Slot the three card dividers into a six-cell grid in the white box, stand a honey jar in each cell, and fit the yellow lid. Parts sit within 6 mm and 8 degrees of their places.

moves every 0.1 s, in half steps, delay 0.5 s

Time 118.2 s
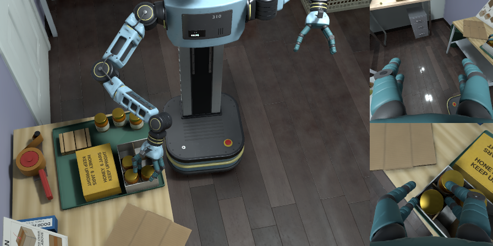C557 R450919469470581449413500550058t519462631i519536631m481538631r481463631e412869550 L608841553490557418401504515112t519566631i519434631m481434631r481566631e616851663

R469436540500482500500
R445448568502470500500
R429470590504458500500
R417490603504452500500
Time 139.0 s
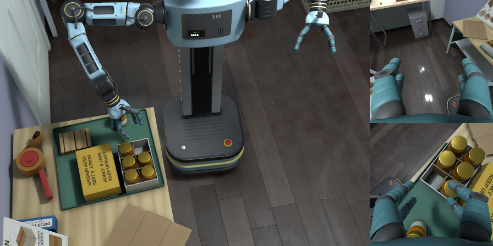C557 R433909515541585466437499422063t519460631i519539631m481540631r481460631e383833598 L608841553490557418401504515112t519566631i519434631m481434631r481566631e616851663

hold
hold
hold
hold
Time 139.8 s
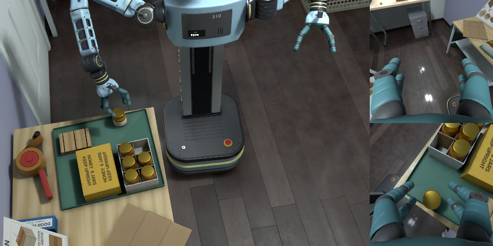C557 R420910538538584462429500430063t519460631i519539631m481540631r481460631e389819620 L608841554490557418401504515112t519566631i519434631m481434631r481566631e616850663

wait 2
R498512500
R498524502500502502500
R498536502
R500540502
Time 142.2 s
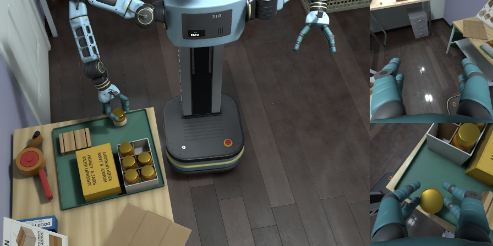C557 R420920539537585462428500430038t519472631i519527631m481531631r481469631e387822614 L608841554490557418401504515112t519566631i519434631m481434631r481566631e616850663

R502388498
R515380481500496500500
R531392460500490500500
R553430428500484500500
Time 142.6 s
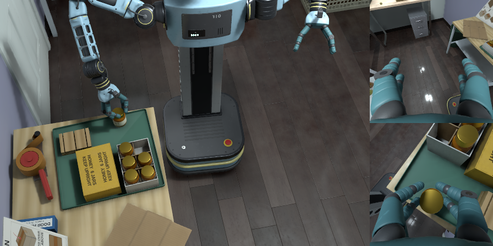C557 R419918538537585462428500430019t519480629i519515627m481530631r481470631e387822615 L607841554490557418401504515112t519566631i519434631m481434631r481566631e616850663

R567468403500480498500
R578494386500478498500
R583504381500478498500
R583508381498478498500
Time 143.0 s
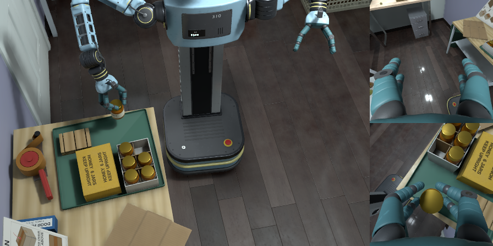C557 R421901537537585463429500429019t519480629i519515627m481530631r481470631e391817623 L608841554490557418401504515112t519566631i519434631m481434631r481566631e616850663

R582508388498480498500
R569506405498484498500
R553504426498488498500
R533502455
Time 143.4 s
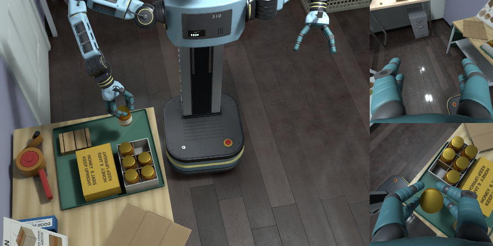C557 R431895522541586468438500422019t519480629i519515627m481530631r481470631e386821610 L608841554490557418401504515112t519566631i519434631m481434631r481566631e616850663

R518500479498496500500
hold
hold
hold
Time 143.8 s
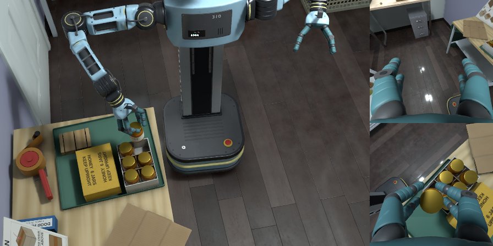C557 R444896504545585473447501415019t519480629i519515627m481530631r481470631e383843588 L608841553490557419401504515112t519566631i519434631m481434631r481566631e616850663

hold
hold
R498518506498500500500
R497538508
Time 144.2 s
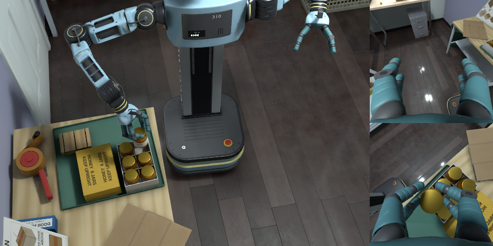C557 R447897500546585474449501414019t519480629i519515627m481530631r481470631e385853581 L608841553490557419401504515112t519566631i519434631m481434631r481566631e616850663

R497556508
R496562506
R498566504
R500566504
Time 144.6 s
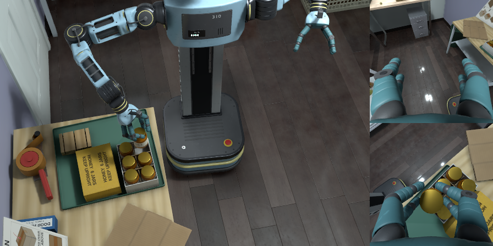C557 R447897499546585474449501414019t519480629i519515627m481530631r481470631e386853581 L608841553490557419401504515112t519566631i519434631m481434631r481566631e616850663

R500560504
R500552504
R500540502
R498530502
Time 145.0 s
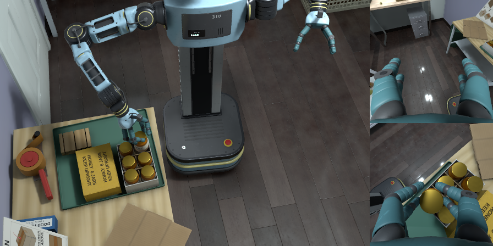C557 R447906500546585473450500414019t519480629i519515627m481530631r481470631e385853582 L608841553490557419401504515112t519566631i519434631m481434631r481566631e616850663

R500518502
hold
hold
hold
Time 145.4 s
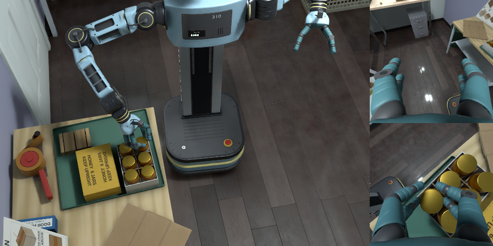C557 R447916500546585473450500414019t519480629i519515627m481530631r481470631e386856582 L608841553490557419401504515112t519566631i519434631m481434631r481566631e616850663

hold
hold
Rt500497500i500504501m500488497r500512497
Rt500490502i500514503m500498499r500502499
Rt500483502i500522504m500507500r500492500
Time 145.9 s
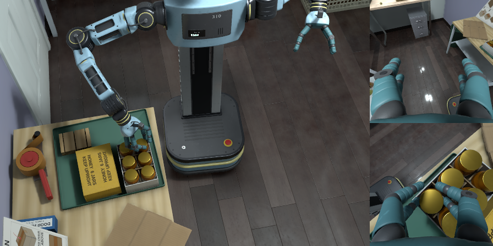C557 R447919501546585473449500414019t519480629i519515627m481530631r481470631e386858582 L608841554490557418401504515112t519566631i519434631m481434631r481566631e616850663

Rt500484502i500521503m500509500r500490500
Rm500510500r500489500
Rm500506500r500494500
Rm500502500r500498500
hold
R500484502
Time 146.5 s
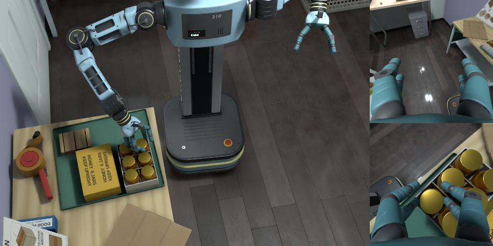C557 R447919501546585473450500414046t519467631i519529631m481533631r481467631e386858582 L608841553490557418401504515112t519566631i519434631m481434631r481566631e616850663

R500466502
R500450502
R500446502
R498458502
R500474500
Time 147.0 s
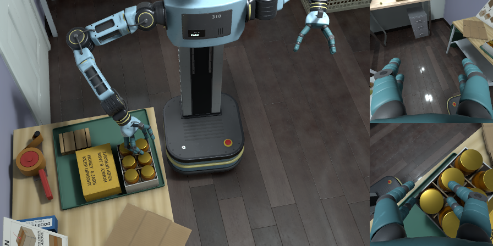C557 R447919501546585473449500414062t519461631i519539631m481540631r481460631e386858582 L608841553490557418401504515112t519566631i519434631m481434631r481566631e616850663

hold
hold
hold
hold
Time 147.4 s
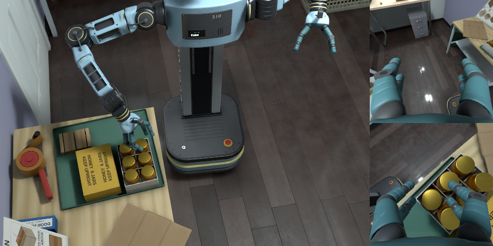C557 R446911501546585473449500414063t519461631i519539631m481540631r481460631e385855582 L608841553490557418401504515112t519566631i519434631m481434631r481566631e616850663

Rt500495500i500506500m500505500r500496500
Rt500478499i500522499m500521499r500479499
Rt500460492i500541492m500540492r500460492
Rt500455484i500547483m500545485r500453484
Rt500468484i500536482m500537482r500463482
Rt500482487i500520486m500521486
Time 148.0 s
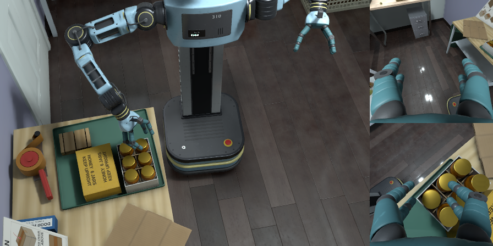C557 R447910500546585473449500414063t519461631i519539631m481540631r481460631e385854582 L608841553490557418401504515112t519566631i519434631m481434631r481566631e616850663

hold
Rr500497497
Rt499502502i500498502m500499501r500502501
R490500497500506500500t499505504i500494504m500494504r500505504
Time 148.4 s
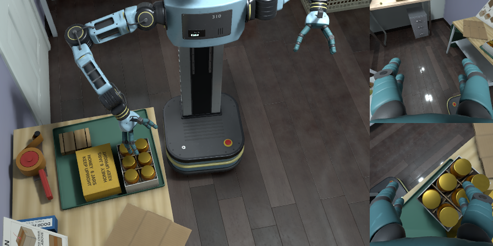C557 R447910500546585473449500414112t519423625i519574627m481573627r481426627e385854582 L608841553490557418401504515112t519566631i519434631m481434631r481566631e616850663

R477500488500512500500t500505504
R454502475498522500500i500495503m500495503r500504503
R433504461498532500500t500504502i500496503m500495503r500504502
R418504452498540500500t500504503
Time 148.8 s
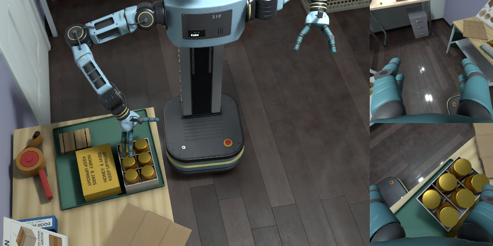C557 R447910500546585473449500414112t519406613i519593614m481594613r481406613e385854582 L608841553490557418401504515112t519566631i519434631m481434631r481566631e616850663

R412506447498544498500t500504502i500498501r500504502
R410506447498546498500t500501501i500496503m500496503
R408506445498546498500t500500499i500500499m500499500r500501500
R408504445498546500500t500501500i500498501m500496502r500504502
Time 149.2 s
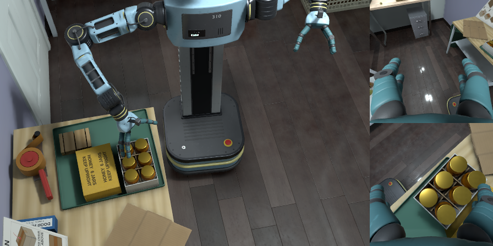C557 R443910499544585471445500417112t519411617i519587618m481587618r481410617e385854583 L608841553490557418401504515112t519566631i519434631m481434631r481566631e616850663

R408504445498546500500t500501500i500501499m500501499r500501500
R408504445498546500500m500502499
R412506447498546500500r500498499
R422504454498540500500
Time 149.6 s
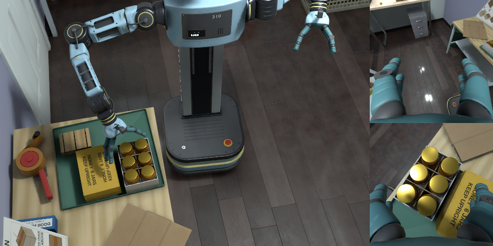C557 R429911490537584460427500432112t519415620i519584620m481584620r481415619e385853583 L608841553490557418401504515112t519566631i519434631m481434631r481566631e616850663

R439502462498530500500
R462500477498520502500
hold
R494500496
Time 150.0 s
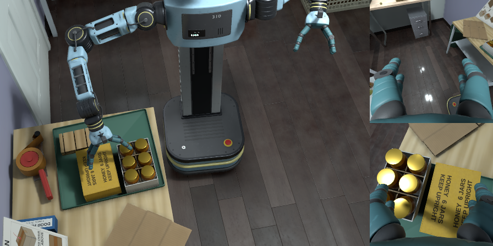C557 R414912480526584452412501453112t519417620i519584620m481583621r481418621e386856581 L608841553490557418401504515112t519566631i519434631m481434631r481566631e616850663

hold
R500498502500500500500
R500498502
hold
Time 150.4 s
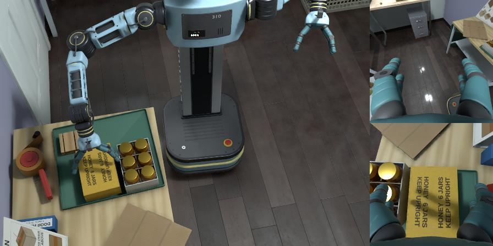C557 R403913473517583447405501470112t519417620i519584620m481584620r481416620e388859578 L608841553490557419401504515112t519566631i519434631m481434631r481566631e616850663

R500502502
R500510504
R500520504
R498526504
R498532504
R500536504
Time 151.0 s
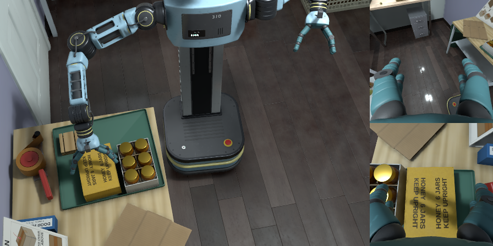C557 R402913473516583447404500472112t519417620i519584620m481584620r481416620e388859578 L608841553490557419401504515112t519566631i519434631m481434631r481566631e616850663

R500540504
R500542504
R500538504
hold
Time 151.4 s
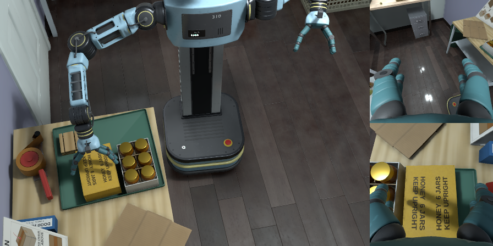C557 R402916473516583447404500472112t519417620i519584620m481584620r481416620e388860578 L608841553490557419401504515112t519566631i519434631m481434631r481566631e616850663

R500510502
hold
hold
hold
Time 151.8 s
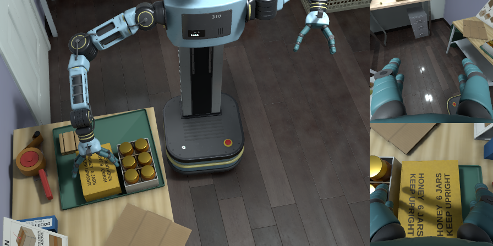C557 R402922473516583447404500472112t519417620i519584620m481584620r481416620e389862577 L608841553490557419401504515112t519566631i519434631m481434631r481566631e616850663

hold
hold
hold
R502498504
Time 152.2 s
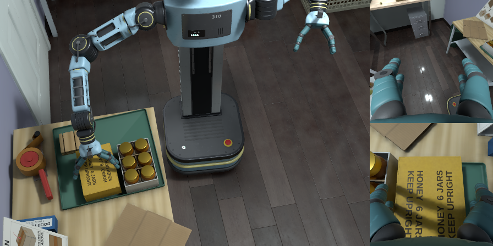C557 R402925473516583447404500472112t519417620i519584620m481584620r481416620e389863577 L608841553490557419401504515112t519566631i519434631m481434631r481566631e616850663

hold
hold
R500498502
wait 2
R502498502t500506503i500492505m500492505r500505503
R506500504t500506504i500490507m500490507
Rt500506504i500496502m500493504r500505503
R504502504i500495503m500495503r500504503
R502500502i500498501m500498501r500501500
Rt500502501i500493504m500492504r500505503
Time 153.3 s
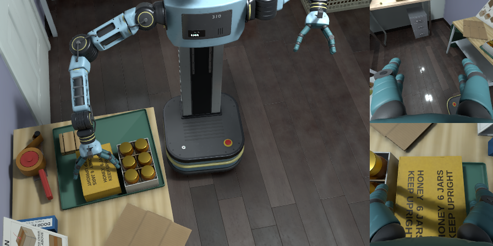C557 R402925474516583447404500472112t519417620i519584620m481584620r481416620e389863577 L608841553490557419401504515112t519566631i519434631m481434631r481566631e616850663

Rt500505502i500488505m500486506r500511505
Rt500509504i500482507m500480508r500517508
hold
Rt500505502i500490503
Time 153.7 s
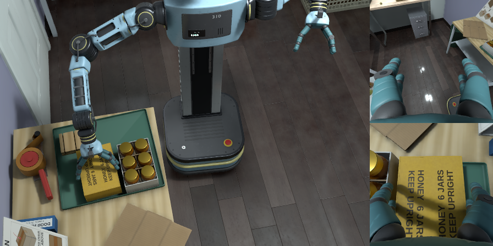C557 R402925474516583447404500472112t519423624i519576625m481578624r481420622e389863578 L608841553490557418401504515112t519566631i519434631m481434631r481566631e616850663

Rt500497500i500511496m500495503r500507505
Rt500494498i500516494m500497502r500506504
Rr500507505
R500490500m500495504r500509506
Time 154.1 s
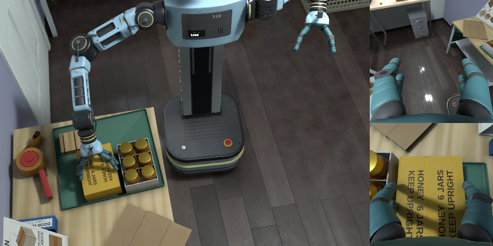C557 R402925474516583447404500472112t519430627i519563631m481576625r481421623e389863578 L608841553490557418401504515112t519566631i519434631m481434631r481566631e616850663

R500474500m500493504r500510506
R500444500r500510505
R500412502m500492504r500509504
R506388504m500497501r500503501
